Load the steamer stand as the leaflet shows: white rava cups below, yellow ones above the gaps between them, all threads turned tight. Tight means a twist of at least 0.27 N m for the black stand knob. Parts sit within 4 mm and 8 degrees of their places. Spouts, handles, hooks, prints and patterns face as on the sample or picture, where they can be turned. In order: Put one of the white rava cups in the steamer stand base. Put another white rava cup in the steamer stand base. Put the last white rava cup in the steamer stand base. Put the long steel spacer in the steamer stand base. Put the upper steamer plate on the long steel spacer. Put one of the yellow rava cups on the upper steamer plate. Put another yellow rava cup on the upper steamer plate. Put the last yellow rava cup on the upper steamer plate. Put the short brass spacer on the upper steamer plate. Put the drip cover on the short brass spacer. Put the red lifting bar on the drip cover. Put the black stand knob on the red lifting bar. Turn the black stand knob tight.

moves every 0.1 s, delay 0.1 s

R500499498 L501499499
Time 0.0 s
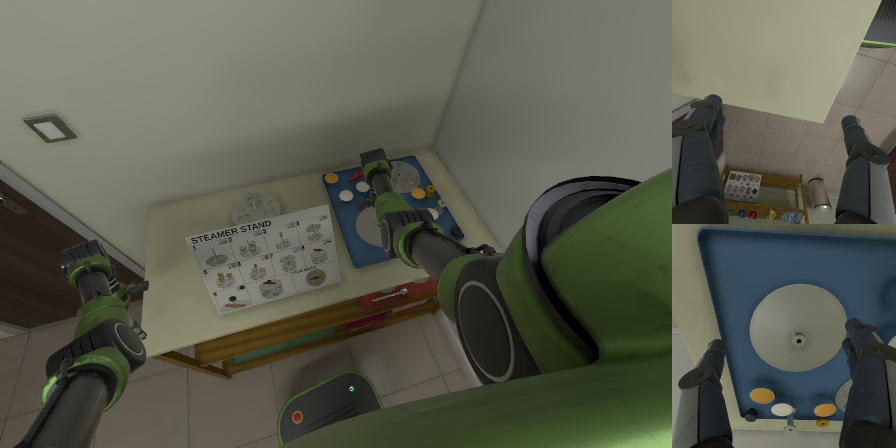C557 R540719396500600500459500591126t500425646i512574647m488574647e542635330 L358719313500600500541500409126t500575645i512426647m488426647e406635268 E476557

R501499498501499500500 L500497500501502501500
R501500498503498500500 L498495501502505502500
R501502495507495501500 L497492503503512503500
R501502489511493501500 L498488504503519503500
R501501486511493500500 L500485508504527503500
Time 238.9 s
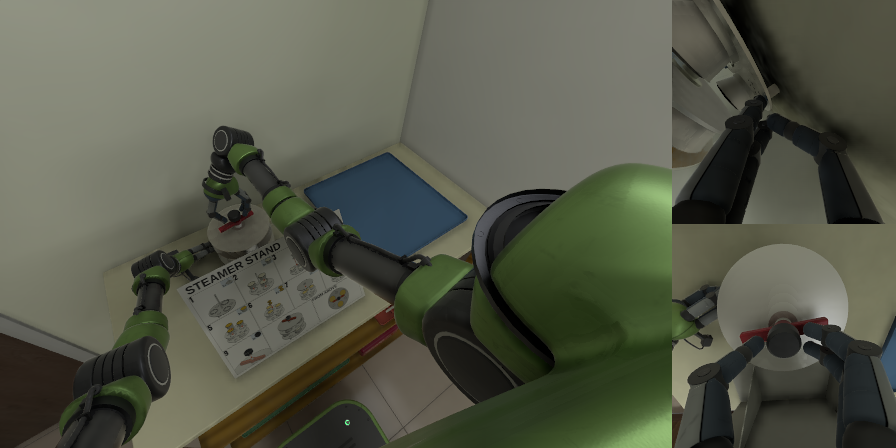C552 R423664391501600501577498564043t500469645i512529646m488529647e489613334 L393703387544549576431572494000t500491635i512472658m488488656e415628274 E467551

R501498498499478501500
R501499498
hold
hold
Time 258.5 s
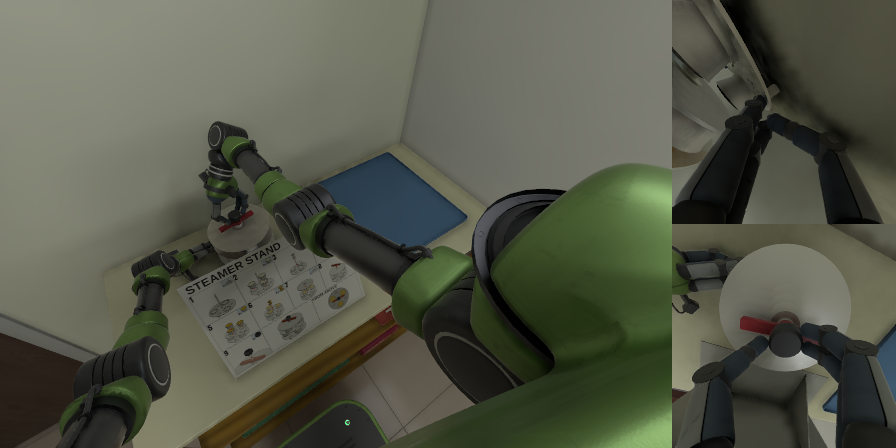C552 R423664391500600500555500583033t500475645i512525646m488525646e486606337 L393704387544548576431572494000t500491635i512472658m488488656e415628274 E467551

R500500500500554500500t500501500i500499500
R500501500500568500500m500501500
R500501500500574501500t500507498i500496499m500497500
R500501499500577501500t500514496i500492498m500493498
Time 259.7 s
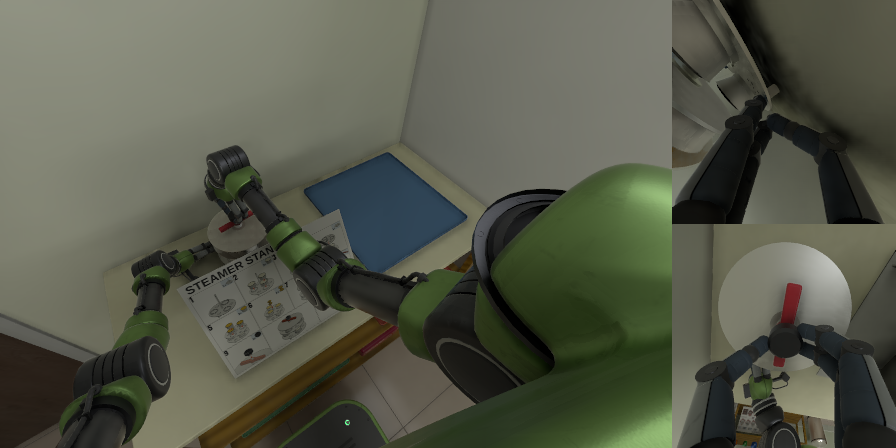C552 R423665392500600500582500443027t500477645i512522646m488521646e493631319 L393704387544548576431572494000t500491635i512472658m488488656e415628274 E467551

hold
R501499500500501500500t500512496i500491498m500493498
Rt500504499i500497499m500498499
R501499500500494500500t500499500i500501500m500501500
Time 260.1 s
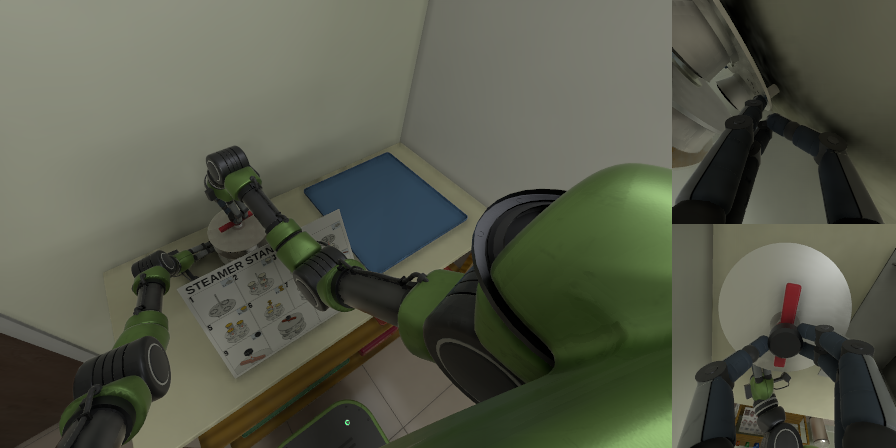C552 R423665392500600500582500442028t500477645i512522646m488522646e493631319 L393704387544548576431572494000t500491635i512472658m488488656e415628274 E467551

R501499500500483500500t500498500i500502500m500502500
R501499499500463500500t500497500i500503500m500503500
R501499499500444500500t500496500i500504500m500504500
R501499499500431500500t500495500i500504500m500505500
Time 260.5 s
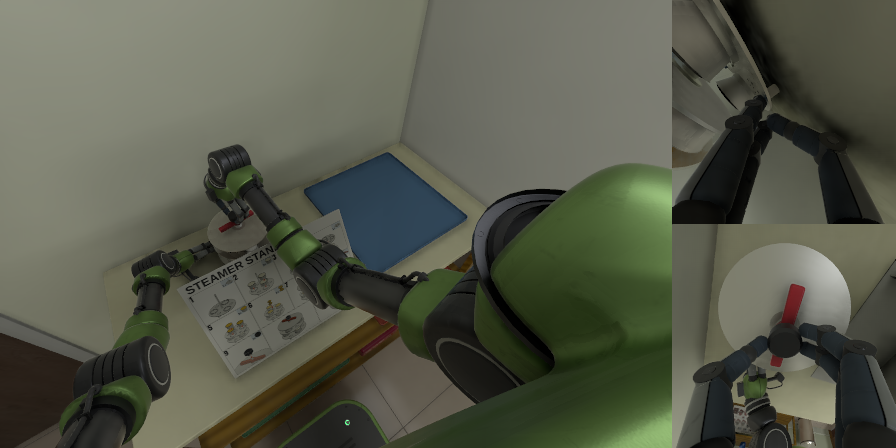C552 R423664392501600500592499462034t500474645i512525646m488524646e494629322 L393703387544548576431572494000t500491635i512472658m488488656e415628274 E467551

R500499499500424501500t500496500i500503500
R500498499500422502500t500498500i500502500
R499498499499423502500
R500498499499431502500
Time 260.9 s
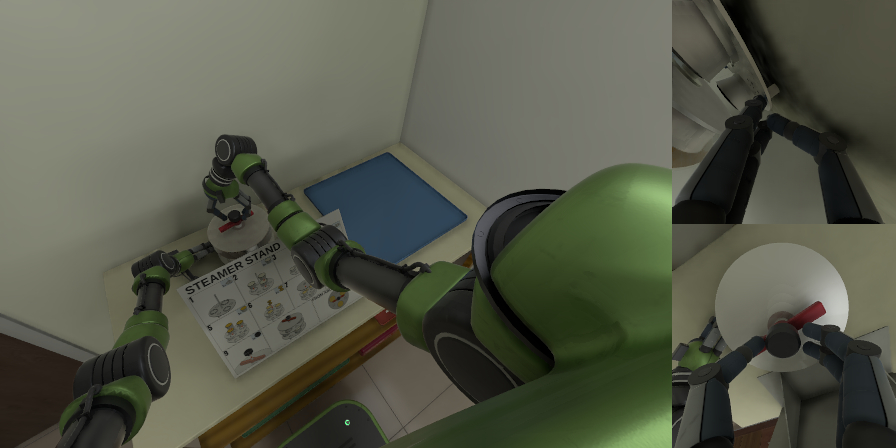C552 R423665391502600501592498539042t500469645i512529646m488529646e490618331 L393704387544549576431572494000t500491635i512472658m488488656e415628274 E467551

R500498498499442501500
R500498497499461501500
R500498497499478501500
hold
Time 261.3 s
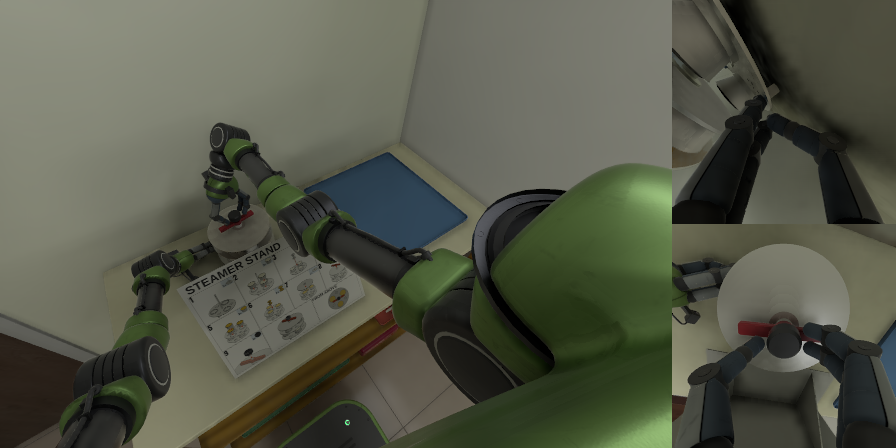C552 R423664391500600501557499582042t500469645i512529646m488529646e486606337 L393704387544549576431572494000t500491635i512472658m488488656e415628274 E467551

hold
hold
hold
R501499499500502500500t500504500i500496500m500497500
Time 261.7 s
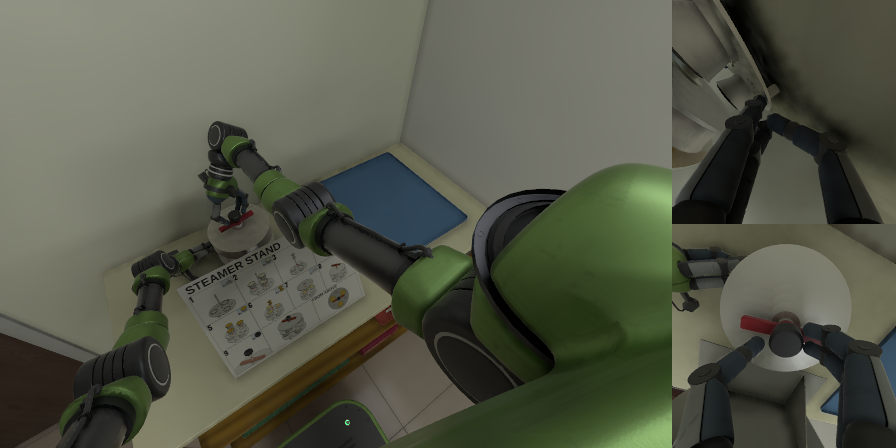C552 R423664391500600500550500587042t500469645i512529646m488529646e485603338 L393704387544548576431572494000t500491635i512472658m488488656e415628274 E467551

R501499499500504500500t500505500m500496500
R501499499500510500500t500505500i500496500
R501500500500519500500t500505500i500496500m500496500
R501500500500537500500t500505500i500496500m500496500
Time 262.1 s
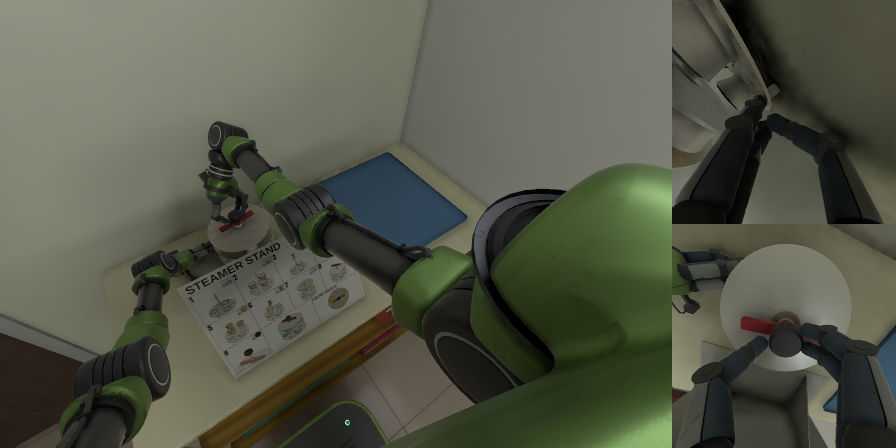C552 R423664391500600500553500585035t500474645i512525646m488526646e486604337 L393704387544548576431572494000t500491635i512472658m488488656e415628274 E467551

R501500500500555500500t500500501i500496500
R500501500500569500500t500503499i500499500m500499500
R500501499500576500500t500509497i500496499m500496499
R500501499500579501500t500516495i500492498m500492498
